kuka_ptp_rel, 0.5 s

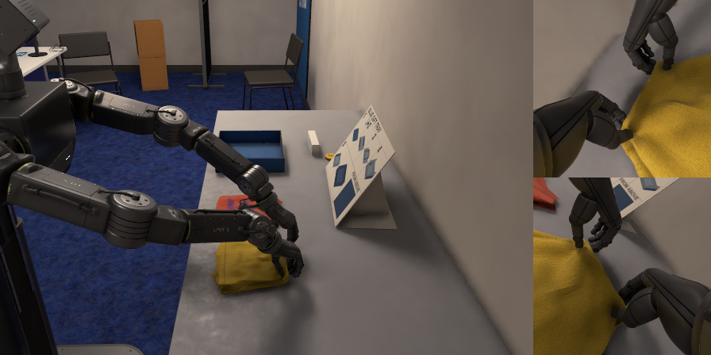R joints 73 16 -98 47 76 -33 15, 690 -87 31, 0 0 -100, 91 42 0, 10, tips 13 30 104, 18 52 106, 4 54 106, -12 55 104, -26 55 94. L joints 76 7 -106 41 82 -31 18, 691 37 31, 0 0 -100, -91 42 0, 9, tips 13 -31 104, 18 -52 106, 4 -54 106, -12 -53 104, -26 -54 94. Torso joints 744. Base. Camera 608 -1049 808, 3 89 -46, 100 -3 1

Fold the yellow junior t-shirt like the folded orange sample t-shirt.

R: PTP_REL {A1 -0.11, A2 -0.73, A3 0.58, A4 -1.59, A5 1.02, A6 -0.19, A7 -1.68}
R: GRIP(45.0)
R: SET_thumb({thumb_x -0.4, thumb_y -5.8, thumb_z -0.1})
R: SET_index({index_x -0.1, index_y 6.4, index_z -0.5})
R: SET_middle({middle_x -0.1, middle_y 4.5, middle_z -0.3})
R: SET_ring({ring_x 1.6, ring_y 3.3, ring_z -1.4})
R: SET_little({little_x 1.3, little_y 4.8, little_z -1.1})
L: PTP_REL {A1 -0.32, A2 -0.89, A3 0.92, A4 -2.10, A5 1.27, A6 -0.36, A7 -2.33}
L: GRIP(45.0)
L: SET_thumb({thumb_x 0.3, thumb_y 6.8, thumb_z 0.2})
L: SET_index({index_x 0.1, index_y -6.0, index_z -0.3})
L: SET_middle({middle_x -0.1, middle_y -4.3, middle_z -0.5})
L: SET_ring({ring_x 0.9, ring_y -3.8, ring_z -1.5})
L: SET_little({little_x 1.4, little_y -5.6, little_z -0.8})
